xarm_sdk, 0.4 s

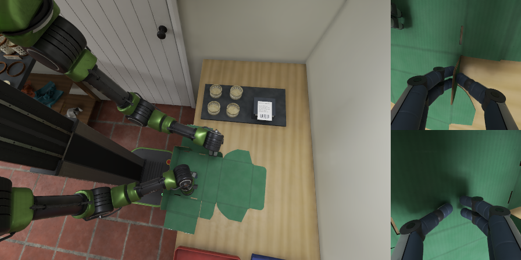R 448 -33 823, 9 34 -94, -2 94 34, 11, tips 0 -14 144, 12 14 146, -12 14 146. L 540 125 868, -1 -25 -97, 5 97 -25, 0, tips 0 8 145, 12 -8 146, -12 -8 146. Base. Camera 565 -126 1881, -13 33 -93, 99 15 -9
right.set_servo_cartesian([447.9, -33.3, 822.8, 160.0, 5.2, 179.4])
right.set_gripper_position(75)
right.move_thumb(0.0, -13.8, 144.2)
right.move_index(11.5, 14.5, 146.5)
right.move_middle(-11.5, 14.5, 146.5)
left.set_servo_cartesian([539.7, 124.9, 867.9, -165.6, 0.1, 177.1])
left.set_gripper_position(0)
left.move_thumb(0.0, 7.5, 144.9)
left.move_index(11.5, -7.9, 146.2)
left.move_middle(-11.5, -7.8, 146.2)
base.move(0.0, 0.0, 0.0)

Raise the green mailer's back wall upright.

right.set_servo_cartesian([444.8, -34.9, 808.7, 160.0, 5.0, 179.5])
right.set_gripper_position(287)
right.move_thumb(0.0, -44.1, 149.6)
right.move_index(11.5, 14.5, 146.6)
right.move_middle(-11.5, 14.5, 146.6)
left.set_servo_cartesian([530.8, 123.7, 870.2, -165.7, 0.0, 177.1])
left.move_thumb(0.0, -6.5, 137.9)
left.move_index(11.5, 3.0, 141.6)
left.move_middle(-11.5, 3.1, 141.6)
base.move(0.0, -0.1, 0.0)
